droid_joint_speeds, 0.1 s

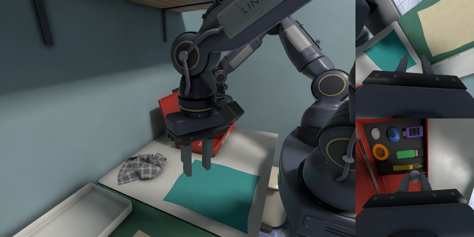R joints 8 39 15 104 -49 53 -49, 461 -216 95, 0 -14 -99, -100 1 0, 29. L joints -22 2 -35 120 -22 56 -35, 332 315 211, 0 -1 -100, 57 82 0, 35. Torso joints 536. Base. Camera 190 631 451, 47 -81 -36, -87 -49 -4

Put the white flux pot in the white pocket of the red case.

[0.31, 0.19, -0.01, -0.67, 0.11, 0.19, -0.66, 1.00, 0.00, 0.00, 0.00, 0.00, 0.00, 0.00, 0.00, 0.68, 0.000, 0.000, 0.000, 0.00]
